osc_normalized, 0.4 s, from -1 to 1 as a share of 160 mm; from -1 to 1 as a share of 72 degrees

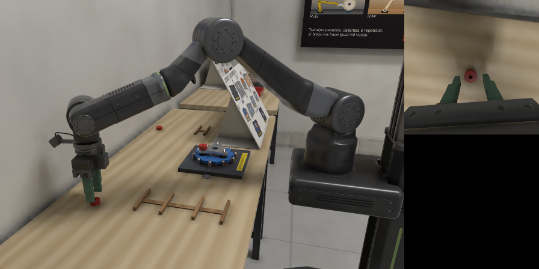R 675 348 37, 0 0 -100, 21 -98 0, 43. Base. Camera 184 1013 494, 26 -90 -35, -96 -27 0

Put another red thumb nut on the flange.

[-0.001, 0.013, -0.122, -0.001, 0.000, -0.007, 0.22, 0.000, 0.000, 0.000]
